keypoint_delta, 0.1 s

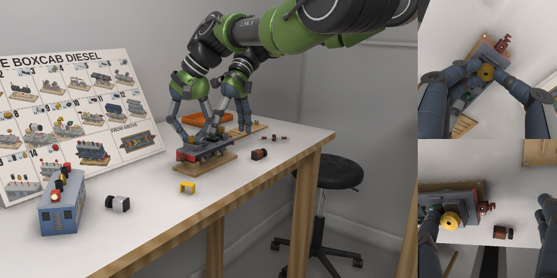R 61 284 943, -9 99 -11, 62 14 77, 126, tips 0 -75 145, 12 74 147, -12 74 147. L -35 264 824, 5 100 -2, -99 5 11, 14, tips 0 16 144, 12 -16 146, -12 -14 145. Base. Camera 351, 1 31 95, 100 -2 0

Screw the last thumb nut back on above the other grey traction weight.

R499507497512507513502494500t500514504i500500500m500500500 L502499503512500505477502489t500486494i500513495m500510496 B500500500
